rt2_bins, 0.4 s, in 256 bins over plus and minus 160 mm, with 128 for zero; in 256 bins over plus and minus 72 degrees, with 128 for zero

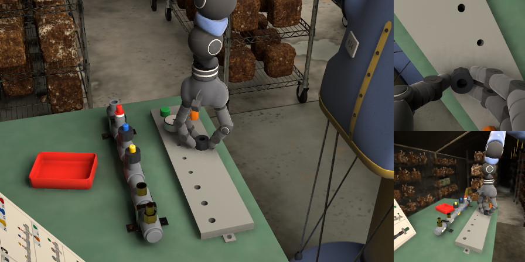R 524 -34 24, 0 0 -100, 83 -55 0, 24, tips 0 -23 176, 15 24 178, -15 24 178. Camera 832 1075 862, -21 -79 -58, -97 25 1

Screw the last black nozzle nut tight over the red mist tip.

0 128 128 136 128 128 128 240 128 130 127 128 126 127 128 126 127
